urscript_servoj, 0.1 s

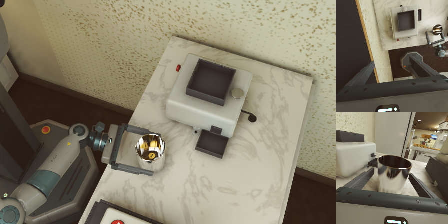R joints 46 23 -92 104 -34 -72 -86, 669 4 64, 96 20 -21, 21 -98 0, 128. L joints 141 -11 120 84 39 84 124, 562 455 520, 0 0 -100, 0 -100 0, 128. Torso joints 855. Camera 909 -481 1282, -18 47 -86, 93 36 0
servoj([0.8065, 0.3968, -1.6030, 1.8077, -0.5934, -1.2509, -1.5023]) # right
rq_move(0) # right
servoj([2.4608, -0.1914, 2.0941, 1.4663, 0.6740, 1.4632, 2.1610]) # left
rq_move(0) # left
set_torso([0.855])

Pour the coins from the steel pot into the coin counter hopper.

servoj([0.8155, 0.3821, -1.6032, 1.7479, -0.5880, -1.2093, -1.4788]) # right
servoj([2.4616, -0.1915, 2.0939, 1.4663, 0.6734, 1.4642, 2.1610]) # left
